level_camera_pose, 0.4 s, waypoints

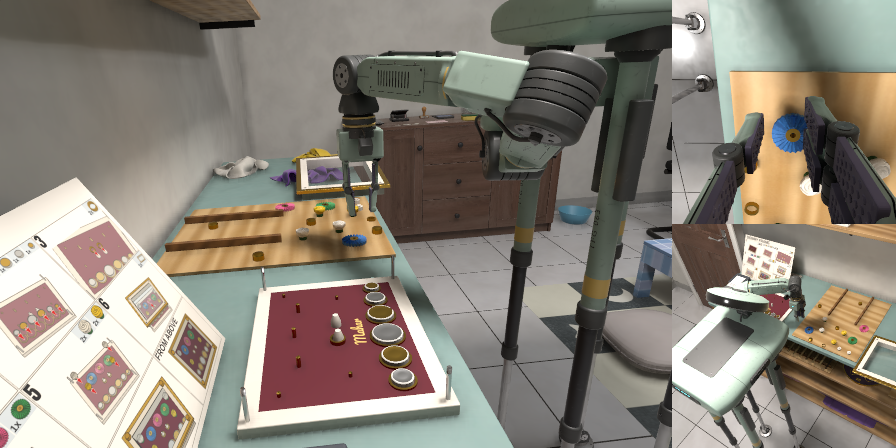R 37 268 833, 0 100 -1, -100 0 -9, 31. Base. Camera 383, -2 35 94, 100 5 0
R509567458500600499400500491031 B500500500

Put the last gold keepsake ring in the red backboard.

R515568495500600500400500491031
